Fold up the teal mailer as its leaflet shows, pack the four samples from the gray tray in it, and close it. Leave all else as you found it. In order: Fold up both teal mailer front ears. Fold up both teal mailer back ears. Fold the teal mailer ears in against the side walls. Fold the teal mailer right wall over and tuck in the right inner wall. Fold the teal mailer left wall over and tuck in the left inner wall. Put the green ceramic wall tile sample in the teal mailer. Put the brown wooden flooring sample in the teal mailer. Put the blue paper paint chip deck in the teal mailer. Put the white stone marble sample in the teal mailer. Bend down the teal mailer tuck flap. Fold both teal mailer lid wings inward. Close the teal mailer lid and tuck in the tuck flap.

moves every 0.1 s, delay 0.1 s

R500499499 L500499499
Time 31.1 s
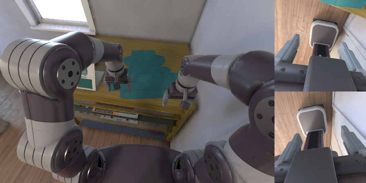C553 R546623325501600500600499497094e550530266 L478630348500600500600500496094e463536291 E502554

R500498499 L500498499
R500494499e500494500 L500494499e500494500
R500487499e500487500 L500487499e500488500
R499481499e500481501 L500482499e500481501
R499477499e500479500 L500477499e500478500
R500473499e500478498 L499472499e499477498
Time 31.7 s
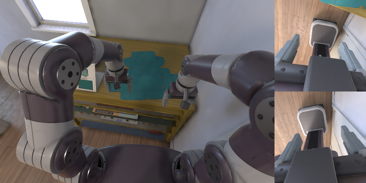C553 R546623325501600500600499497094e550530266 L478629348500600500600500496094e463536291 E502554

R500473499e500478498 L499473499e499478498
R500476500e500478499 L500476499e500478500
R500478499e500479501 L500478500e500478501
R500478499e500479500 L500478500e500479500
R500477499e500478500 L500478499e500479499
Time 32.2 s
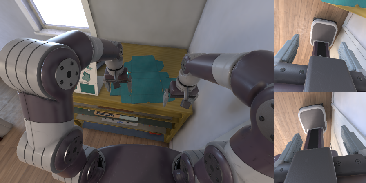C553 R546621325501600500600499497094e550530265 L478628348500600500600500496094e463536290 E502554

R500478499e500478500 L500477499e500478500
R500479499e500478501 L500479499e500478501
R499479499e500478501 L500479499e500478501
R499477499e500478500 L500477499e500478500
R500477499e500478500 L500477499e500478500
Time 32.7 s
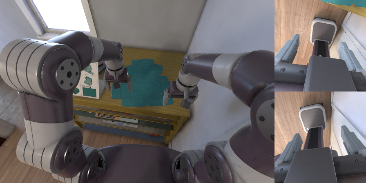C553 R546622325501600500600499497094e550528265 L478628348500600500600500496094e463535290 E502554

R500478499e500478500 L500478499e500478500
R500478499e500478500 L500478499e500478500
R500478499e500479500 L499478499e500478500
R500478500e500479500 L499478499e500479500
R500481499e500479502 L500481499e500480501
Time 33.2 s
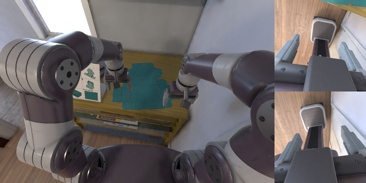C553 R546621325501600500600499497094e550530265 L478628348500600500600500496094e463536290 E502554

R500486499e500480504 L500486499e501482503
R500493499e500488503 L500493499e501489502
hold
hold
hold
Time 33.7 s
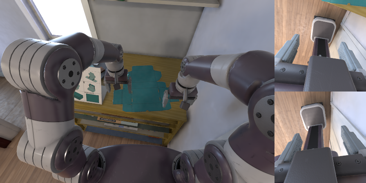C553 R546624325501600500600499497094e550530266 L478630348500600499600500496094e463537291 E502554

hold
hold
B504500499
B514502496
B527504491
B540505487
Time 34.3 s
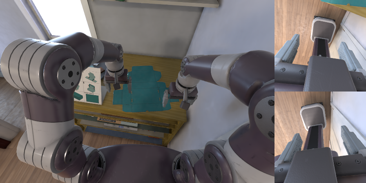C553 R546623326501600500600499497094e550530270 L478629349500600500600500496094e463536295 E502554

B550505484
R499501506 B557506482
B561507481
B562507481
B558506482
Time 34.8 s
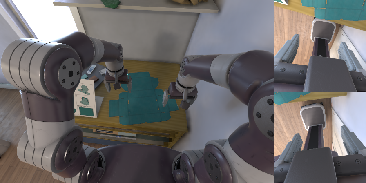C553 R546623325501600500600499497094e550530269 L478630348500600499600500496094e463536294 E502554

B551506484
B541505487
B529503491
B515502495
hold
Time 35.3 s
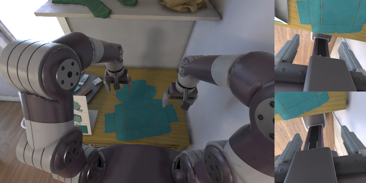C553 R546624324501600499600499497094e551530263 L478630347500600499600500496094e464536288 E502554

hold
hold
hold
hold
hold
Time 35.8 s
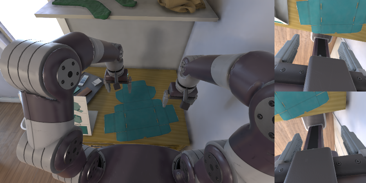C553 R546623326501600500600499497094e550530267 L478630349500600500600500496094e463536292 E502554

hold
hold
R500500498 L499500497
R502509500 L498509495500499500500
R505520502500499500495 L496519492500498500495
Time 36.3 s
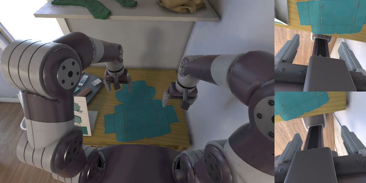C553 R546624326501600500600499497094e550530268 L478630348500600500600500496094e463537292 E502554

R509533504500498500500 L493531488500498500500
R511542505500497500489 L490540484500497500489
R512547505501496500500 L489545482500497500500
R513549505501496500488 L489546481501496500489
R514550505501497499500 L489546481501496500500
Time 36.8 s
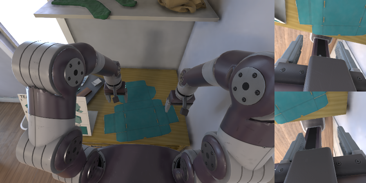C553 R550642328500600499600500501078e550533281 L475647342500600499600500501078e464540295 E502554

R514550505501497499489 L488547480500497500488
R513550506501497499500 L488547481500497500500
R513549505501497500489 L489547481500496500489
R513550505501496500500 L489547481499496500500
R514550505501496500488 L489547481498497501488
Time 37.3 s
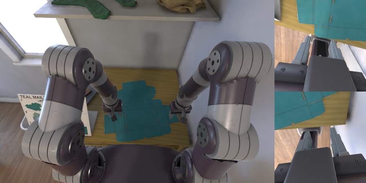C553 R558671331500600499600500508044e556550310 L468675331500600499600500508044e464553310 E502554

R513550506501496499500 L489546481497497501500
R513550506501497499489 L488546480497496501489
R512550506501497500500 L488547480497496500500
R513549506501497500489 L489547481498497500489
R512547506501496500500 L490545483497497500500
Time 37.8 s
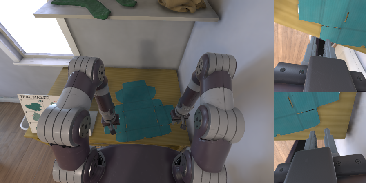C553 R564695334500600499599500513021e561569325 L463698322499600493599502514021e463570322 E502554

R510545505501497500490 L491542485497497500490
R506537503 L495535490500498500500e498538515
R502527501 L499526495503499500500
R500514500 L500514498
Re495506484
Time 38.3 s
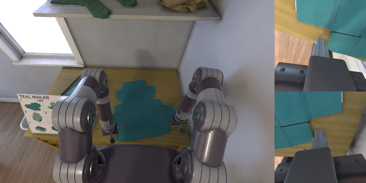C553 R568716336499600499599501517000e566589331 L460717315500600491598502518000e461591330 E502554

Re495502483
Re495502483
Re495502483
Re495502483
Re495501483
Re495501483
R500498499
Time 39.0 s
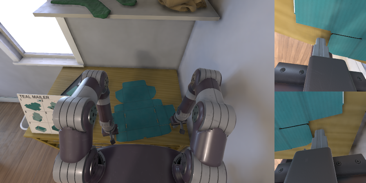C553 R568717336500600500599500517000e566590331 L460718315500600492598502518000e461592331 E502554

Re495501483
Re495502483
Re495502483
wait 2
R496504499500499499500 L501504499504500500500
R494508498 L503508500508500500500
R494510498 L503510499
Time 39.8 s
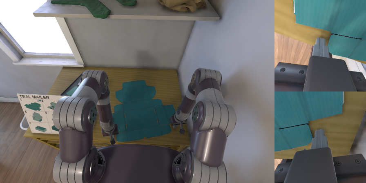C553 R567718336500600500598500518000e566590332 L460719316500600494598501518000e461593331 E502554

R497508499 L502508500503500500500
R499505500 L501505499
hold
hold
hold
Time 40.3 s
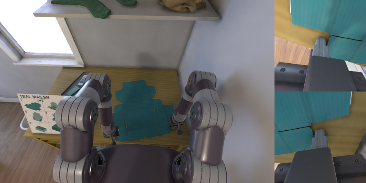C553 R566721336500600500598500518000e565594333 L461721316500600500598501518000e463596331 E502554

R500501499
R499502499
hold
hold
R495501499 L504503500
R492501499500499500500 L507502500
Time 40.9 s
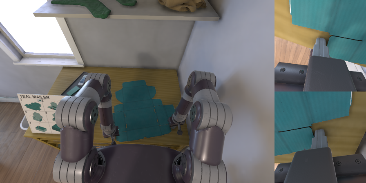C553 R566722336500600500598500518000e564594333 L461721316499600500598501518000e463596331 E502554

R492501499 L508501500
R495501499500500501500 L506501501
R494500495500504501500 L498501507501503499500
R490500489500507500500 L491501516501507499500
R486501483500509500500 L486501523501510499500
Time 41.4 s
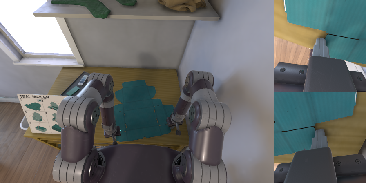C553 R563721336500600500599500517000e561594333 L462721317499600500599501516000e464595331 E502554

R483501481500511501500 L484501525501511499500
R482501481499511502500 L485501523501511499500
R483501485499509502500 L487501521501509500500
R488502490499505501500 L492501513500505500500
hold
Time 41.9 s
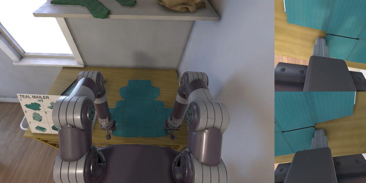C553 R556721328501600501600499498000e555594333 L454721329499600500600501497000e454594333 E502554

hold
hold
R496501499498500502500 L501501500500500499500
R495500500497499502500 L502500500498500499500
R495495500499499501500 L503495500
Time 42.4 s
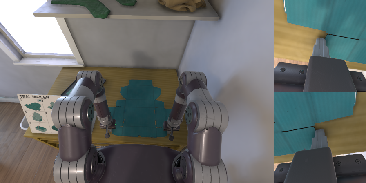C553 R556721328501600499600499497000e555594333 L454721329499600499600501497000e454594333 E502554

R495489499501500501500 L504489499
R494483499502500502500 L506483498
R492481499 L508481498
R491482499 L510482498501500499500
R491487499 L509487498
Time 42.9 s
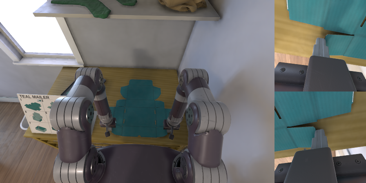C553 R555715328501600500600499498000e554588331 L455716329499600498600501497000e457588331 E502554

R500501499 L501500498500500498500
R509515498 L491514499498500498500
R511522498499500501500 L489522499
R508522499497500501500 L492522500
R504513499 L496513499
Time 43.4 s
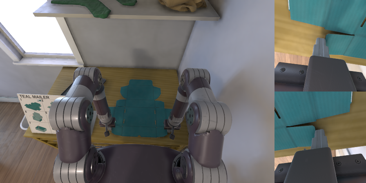C553 R557717328500600499600500498000e556590331 L454717329500600498600500497000e455590332 E502554

L498504498
hold
hold
hold
R500500500
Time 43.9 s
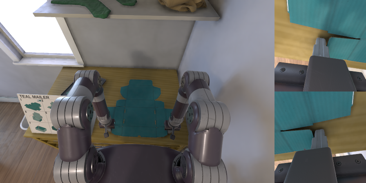C553 R558721328500600497600500498000e558593332 L453721329500600498600500497000e453593332 E502554

hold
R500500500
hold
R500500499
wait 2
R496500499 L503500500
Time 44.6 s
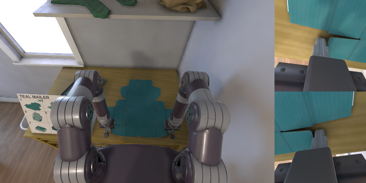C553 R558721328500600497600500498000e558594332 L453721329500600498600500497000e453593332 E502554

R493498500 L506499500
R493490500502500500500 L506491499
R492481499503500500500 L507481499
R486476499 L513475499502500500500
R480474499 L521473498503500500500
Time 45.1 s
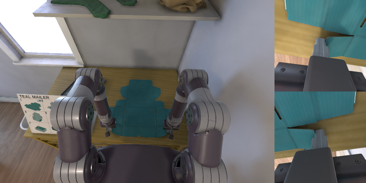C553 R553715328500600500600500498000e553587330 L457715329499600499600501497000e457587331 E502554

R471477500 L529476498
R464482500 L537482497
R461492501 L541493498
R460502501 L541502498
R463514501 L537514498
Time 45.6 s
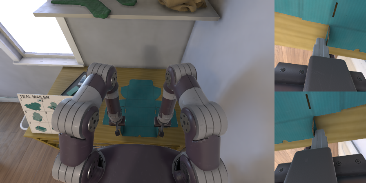C553 R538707328501600500600499498000e539580327 L473708329499600500600501497000e471580327 E502554

R469523501 L531523498
R479527501 L521527499
R488525500 L512525500
R495516500 L505516500
R499504500 L502504500
